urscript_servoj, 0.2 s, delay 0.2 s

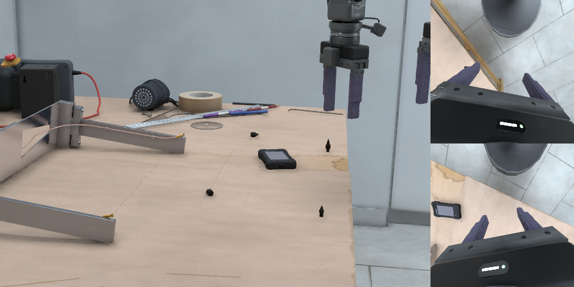R joints 27 1 25 118 -23 63 16, 409 -276 197, -1 0 -100, 13 99 0, 74. L joints -52 19 -19 101 -11 72 37, 420 7 261, 0 0 -100, 0 100 0, 110. Torso joints 497. Camera 1531 817 518, -56 -79 -25, -81 58 1
servoj([0.4717, 0.0094, 0.4301, 2.0557, -0.4006, 1.1066, 0.2726]) # right
rq_move(83) # right
servoj([-0.9030, 0.3320, -0.3358, 1.7618, -0.1916, 1.2588, 0.6496]) # left
rq_move(0) # left
set_torso([0.497])

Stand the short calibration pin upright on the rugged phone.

servoj([0.3526, 0.3381, 0.4378, 1.9021, -0.5781, 1.0354, 0.6082]) # right
rq_move(171) # right
servoj([-0.9027, 0.3237, -0.3371, 1.7701, -0.1954, 1.2637, 0.6493]) # left
